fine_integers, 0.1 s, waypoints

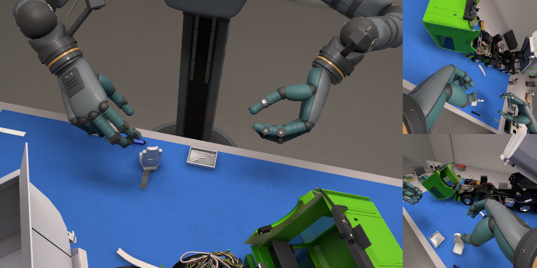R 545 -49 169, -17 60 -78, 93 36 6, 50, tips 15 14 124, 24 79 125, 7 79 126, -10 40 66, -21 39 59. L 503 169 197, 25 -92 -29, -69 -38 61, 15, tips 15 -32 124, 21 -61 125, 3 -62 125, -13 -62 122, -28 -64 109. Camera 1037 115 747, -65 -5 -76, -18 98 9
54489,-4929,16872,-14307,-21323,-5723,4971,1474,1445,12438,2375,7900,12529,659,7932,12550,-996,3967,6559,-2104,3914,5930,50316,16942,19659,18517,-5845,7804,1469,1471,-3177,12423,2094,-6126,12537,345,-6166,12499,-1260,-6164,12198,-2757,-6358,10888

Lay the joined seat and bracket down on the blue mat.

done
